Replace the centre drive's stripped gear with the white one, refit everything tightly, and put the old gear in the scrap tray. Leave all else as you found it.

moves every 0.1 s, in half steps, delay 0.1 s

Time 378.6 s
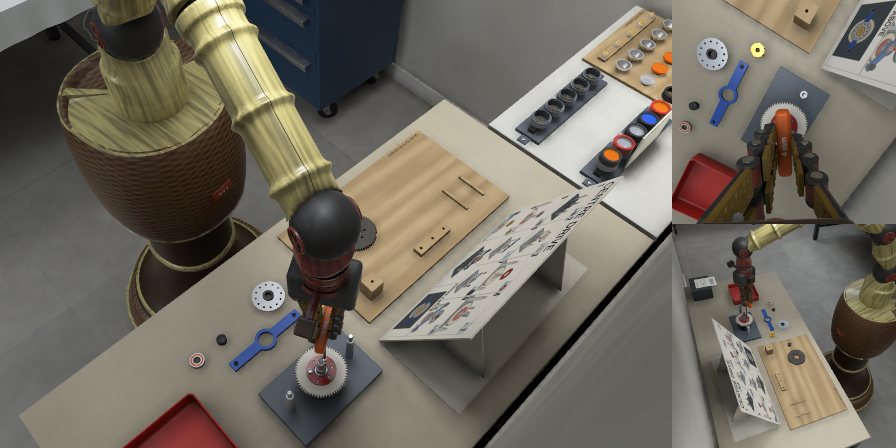C556 R500706344500600500599500483015e445596423

R499504502
R499504502500498500500
hold
hold
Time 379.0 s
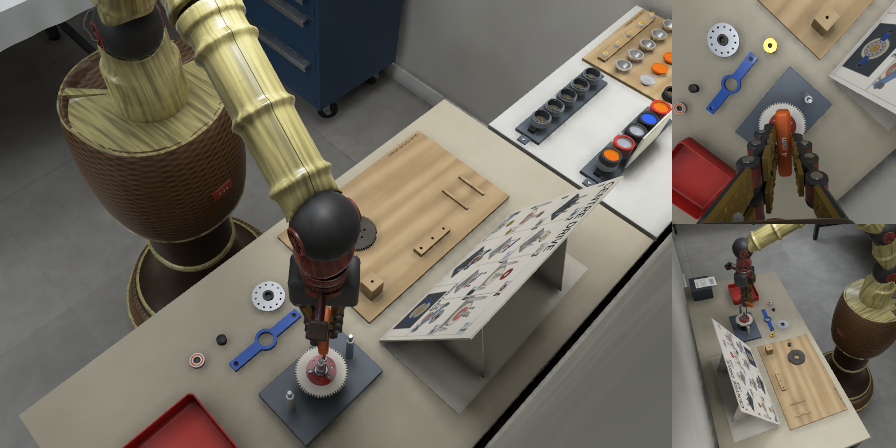C556 R500707344500600500600500497015e445596423

hold
R498500503500550500500
R498500503498600499500
R498500503498624499500
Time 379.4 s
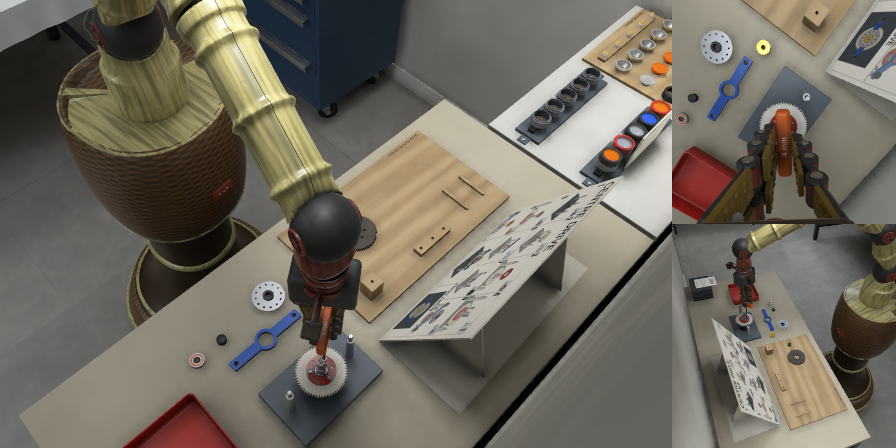C556 R500707344500600500597500476015e445596423

R499500502500626500500
R499500502500628500500
R499500502500628500500
R498500503498628499500
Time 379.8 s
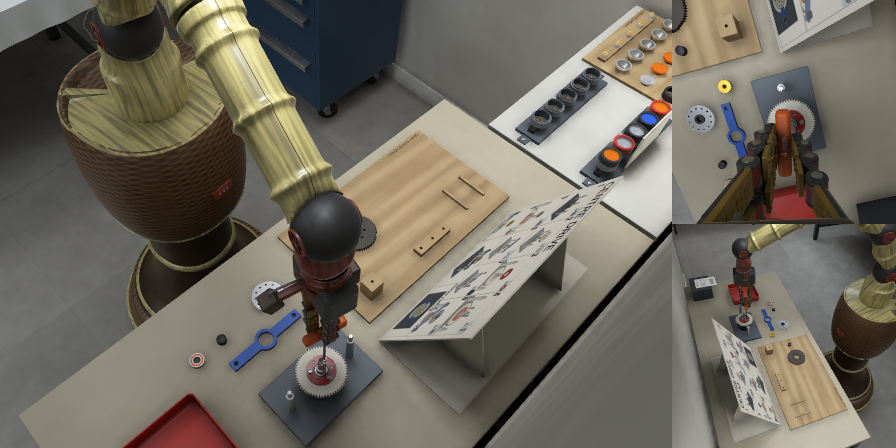C556 R500707344499600500544500410015e446596423

R498500503498630499500
R498500503498630499500
R499500502498624499500
R501500503500598500500
